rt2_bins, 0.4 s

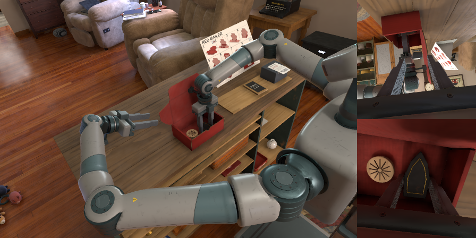R 600 -3 19, 0 0 -100, -1 -100 0, 57. L 656 261 204, 0 -89 -45, 100 0 0, 51. Base. Camera -42 589 863, 62 -42 -66, -63 -77 -10

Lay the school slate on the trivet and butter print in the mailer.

0 128 128 127 128 129 128 115 128 128 128 128 128 128 154 128 128 128
